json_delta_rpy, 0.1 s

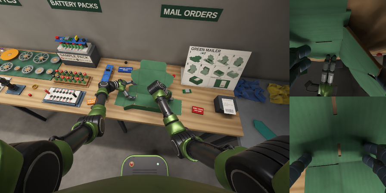R 566 -135 20, 25 -2 -97, 17 98 3, 82, tips 0 -51 145, 12 49 145, -12 47 147. L 624 77 39, -9 -83 -56, 97 -21 15, 86, tips 0 53 146, 12 -50 147, -12 -50 146. Base. Head 0 60. Camera 97 2 878, 50 0 -87, 0 -100 0

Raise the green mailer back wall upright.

{"right": {"grip": 0.63}, "left": {"position": {"x": -7.5, "y": -0.5, "z": 0.1}, "rotation": {"roll": -0.3, "pitch": -1.3, "yaw": 0.3}}}
